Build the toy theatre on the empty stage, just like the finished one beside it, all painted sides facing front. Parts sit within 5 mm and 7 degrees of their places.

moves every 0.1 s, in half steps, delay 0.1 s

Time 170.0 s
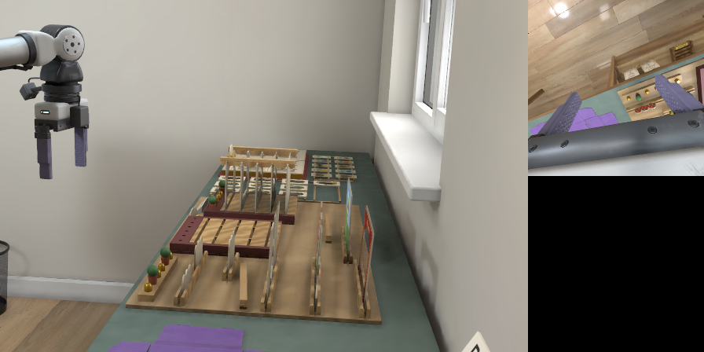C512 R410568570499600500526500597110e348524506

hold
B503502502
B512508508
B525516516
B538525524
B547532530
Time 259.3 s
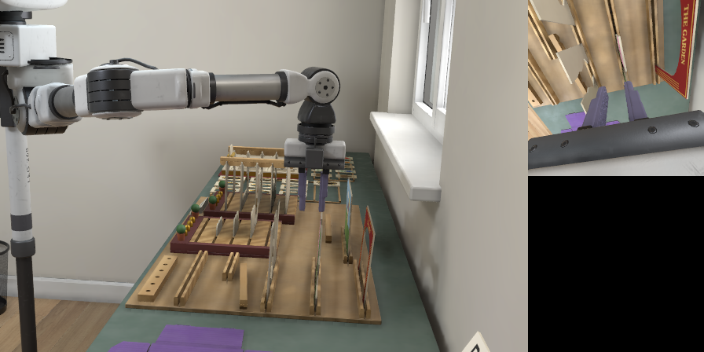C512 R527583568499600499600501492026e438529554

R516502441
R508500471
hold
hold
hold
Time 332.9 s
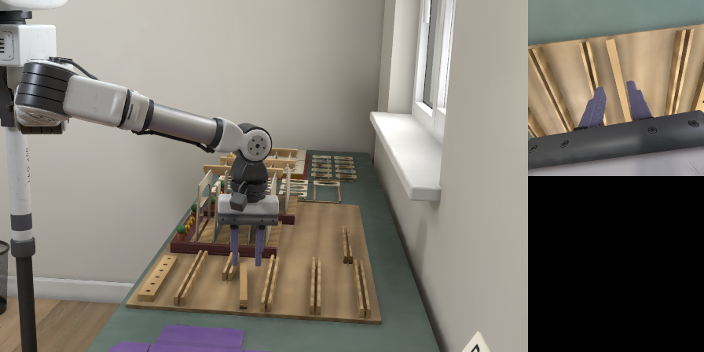C512 R495612564499600500400499496033e412528540

R498514470
hold
hold
hold
hold
R499522504
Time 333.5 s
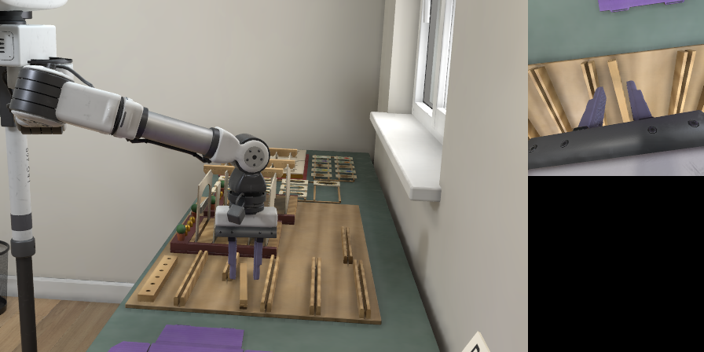C512 R495613561499600499400499496033e411529540

R499544506500502500500
R499558506
R498552502
R498532500
R500512500
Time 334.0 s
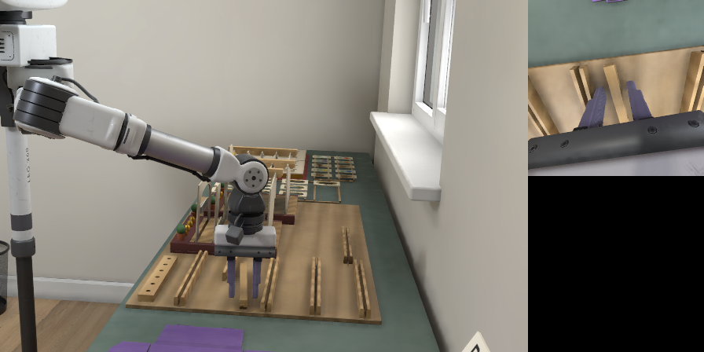C512 R495624561499600499400499497033e413535539

hold
hold
R500500500502500500468
hold
R500500500500500500500
hold
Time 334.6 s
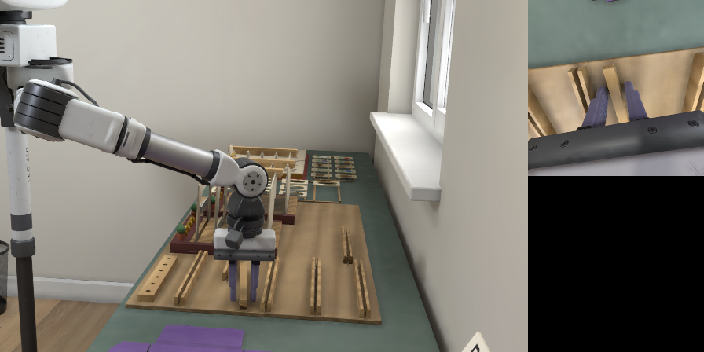C512 R495624561499600500400499497014e413535539

hold
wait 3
R500480502
R501456506500498500500
R504434528500488500500
R506428554500474500500
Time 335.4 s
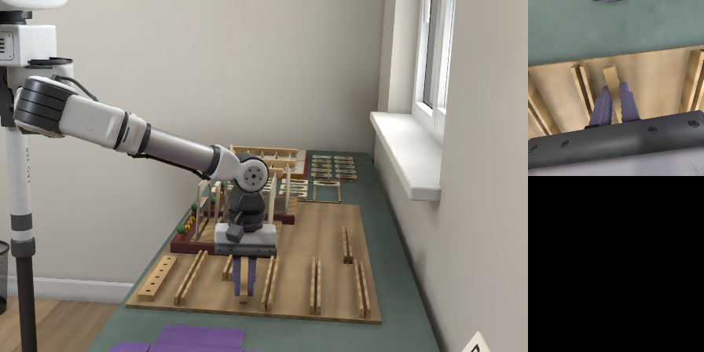C512 R495617563499600500400499494014e412531540

R507430580500458500500
R509436592500446500500
R509440596500436502500
R512440597500430502500
R509442596502426502500e540486523
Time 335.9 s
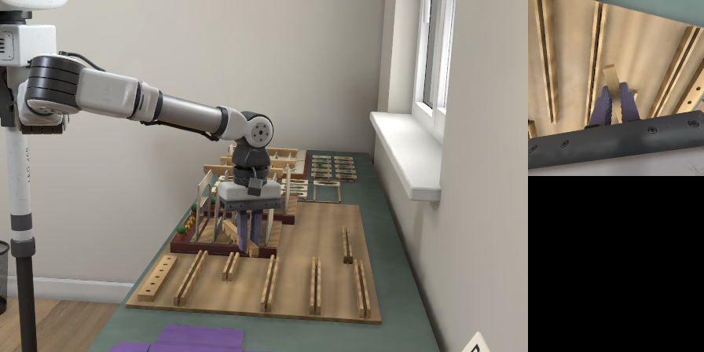C512 R497602583499600499411499454014e420523544

R509442594502426500500e540492523
R509442594502426500500
R511442595500426500500
R510446600500430500500
R510452602500434500500
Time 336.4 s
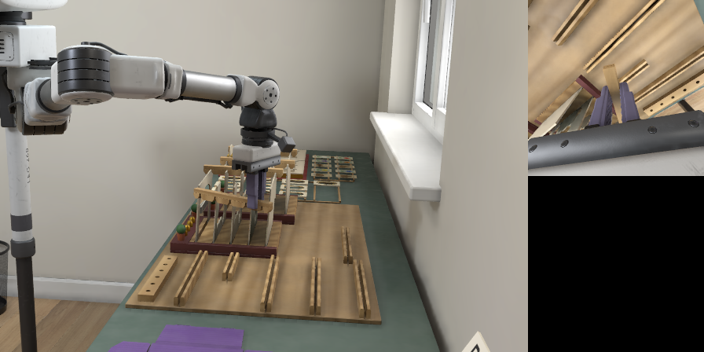C512 R500586609499600499462499407014e431519552

R510464602500444500500
R510478598500458502500
R509488581502476500500
R506494558
R504504528500500500500
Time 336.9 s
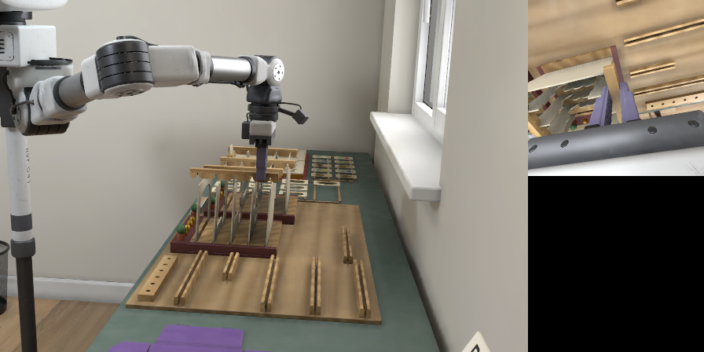C512 R502581630499600500493499400014e443518562

R501512510
R500512500
hold
hold
R500500500
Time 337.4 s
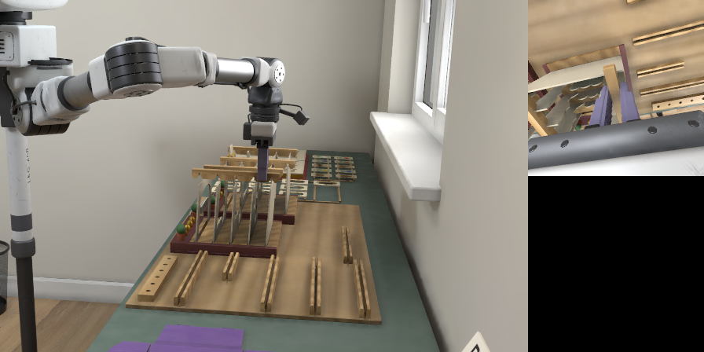C512 R502582632499600499492499400014e444518563

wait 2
R498508502
R498518502
R498522502
R500520500
R500518500
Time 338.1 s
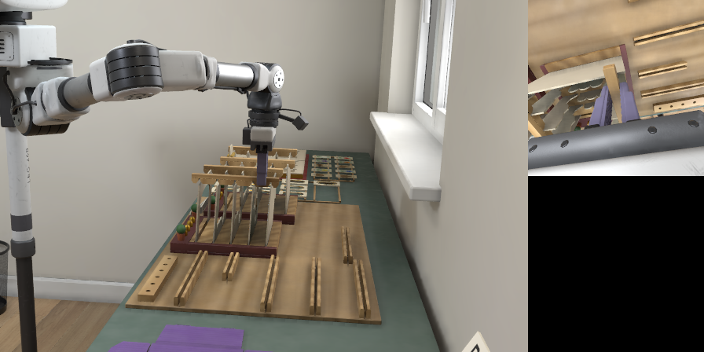C512 R502586633499600499492499400014e445520563

R500514498
R498508500
R494504499
R492500501
R494500501
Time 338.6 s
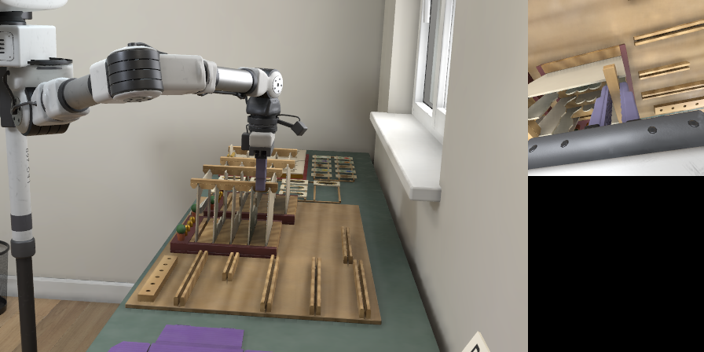C512 R501588632499600499492499400014e445521562

R496500501
R498500500
hold
hold
R500500500500500500519
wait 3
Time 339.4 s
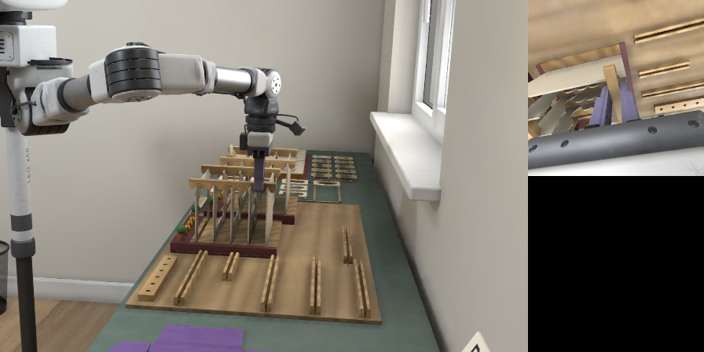C512 R500588633499600499492499400014e444521562

hold
hold
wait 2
R500480500500498500494
R497460505
R487452522500492502500
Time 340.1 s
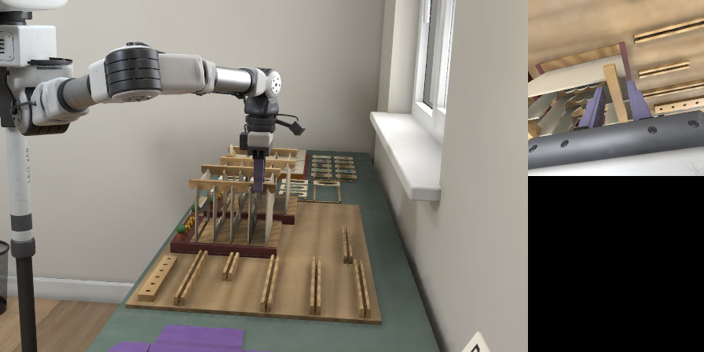C512 R500586633499600499493499400033e444519563

R474460542498482502500
R459478568497466505500
R447494584495452507500
R440504593493438507500
R440506593491432505500
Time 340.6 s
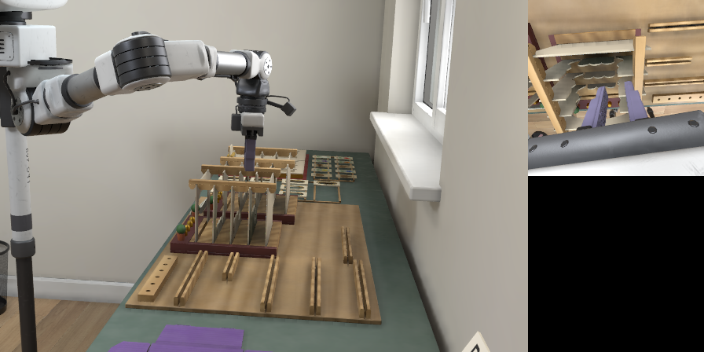C512 R490579649496600495525496403027e451516572

R442506591491430505500
R446504588491428505500e549508576
R448504588490428503500
R448506590490428501500
R444508591490432499500
